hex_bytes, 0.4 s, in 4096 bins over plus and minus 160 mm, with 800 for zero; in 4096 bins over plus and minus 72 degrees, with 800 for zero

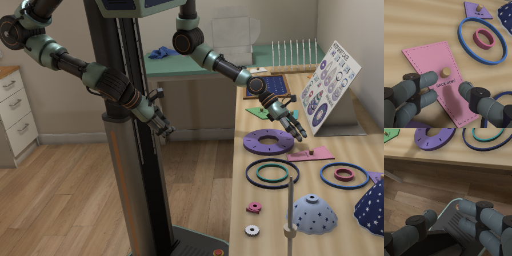R -125 485 1059, 52 76 39, 23 31 -92, 23, tips 0 -21 146, 12 19 147, -12 19 147. L 318 625 1177, 54 66 -52, -42 -33 -85, 23, tips 0 21 145, 12 -20 147, -12 -20 147. Base. Camera 1469, -4 43 90, 100 10 0

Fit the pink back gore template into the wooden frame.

800800800800800800D0B80080080080080080080080080083382585D8567407FED12800800800800800800800800800800800800
